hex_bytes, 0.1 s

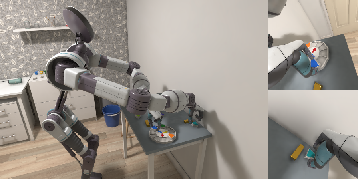R 448 778 1150, 0 100 1, 92 -1 39, 40, tips 21 16 153, 21 99 155, 9 55 92. L 132 789 1093, 0 100 1, -76 0 65, 22, tips 21 -28 153, 23 -85 154, 9 -56 78. Base. Camera 828, -1 40 92, 100 3 0

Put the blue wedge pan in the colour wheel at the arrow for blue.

7FA7FD826800800800AB47FE81C8008007E5800800800800800800800800800800F2480283A80A7FB7D5809800800800800800800
